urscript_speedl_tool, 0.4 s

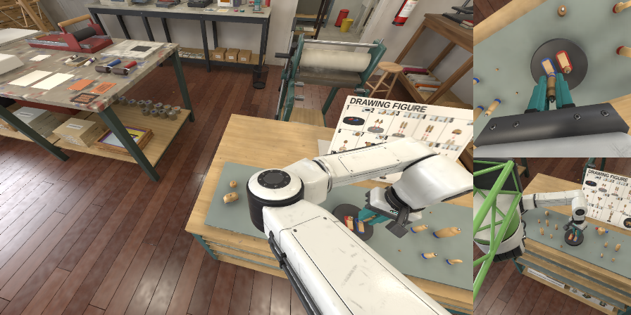R 399 503 162, 0 100 0, -89 0 47, 17. Base. Camera 1422, 0 79 62, 100 0 0

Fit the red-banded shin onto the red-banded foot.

speedl(in_tool([0.001, -0.001, 0.000, 0.00, 0.00, 0.00]), a=5)
rq_move(153)
set_base([0.000, 0.000, 0.000])
